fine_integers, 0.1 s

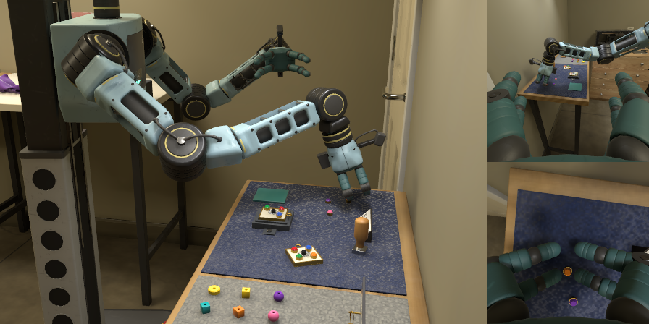R 631 -276 10, 37 -2 -93, -6 -100 0, 14, tips 19 -15 109, 19 15 109, -19 15 109, -19 -15 109. L 482 89 227, -1 -100 -7, -100 2 -4, 112, tips 19 66 131, 19 -66 131, -19 -66 131, -19 66 131. Camera 389 -1342 467, -1 94 -33, 100 1 0
63053,-27592,986,30768,-969,5907,1357,1854,-1502,10917,1857,1475,10899,-1857,1524,10916,-1857,-1520,10913,48181,8928,22713,12308,-12977,11942,11170,1858,6612,13103,1857,-6616,13100,-1857,-6616,13100,-1857,6616,13100

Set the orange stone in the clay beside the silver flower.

63007,-27575,543,30764,-962,5911,1333,1854,-1505,10912,1857,1488,10866,-1857,1510,10909,-1857,-1518,10909,48174,8936,22715,12298,-12979,11952,11170,1858,6612,13103,1857,-6616,13100,-1857,-6616,13100,-1857,6616,13100
